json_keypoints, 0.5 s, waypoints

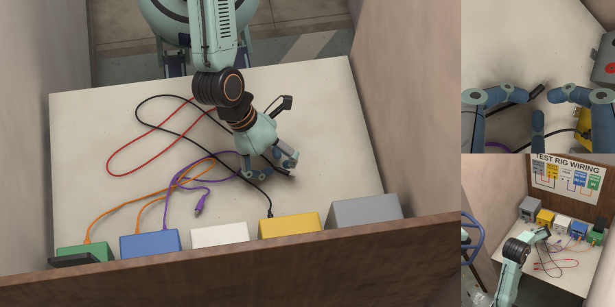R 527 89 26, 31 44 -84, 95 -16 27, 28, tips 0 -22 132, 19 11 132, -19 11 133. Base. Camera 1126 -98 1328, -44 6 -90, 16 99 -1
{"arm": {"points": [489.7, 36.4, 127.2, 504.6, 93.2, 19.8, 550.3, 85.7, 33.0], "thumb": [0.0, -22.2, 132.3], "index": [18.9, 10.8, 132.4], "middle": [-19.4, 11.0, 132.7]}, "base": [0.0, 0.0, 0.000]}

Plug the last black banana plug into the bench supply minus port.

{"arm": {"points": [491.4, 38.9, 107.3, 506.3, 95.8, -0.2, 552.3, 88.2, 13.2], "index": [19.6, 10.6, 132.3], "middle": [-19.2, 11.3, 132.3]}, "base": [-0.1, 0.0, 0.000]}
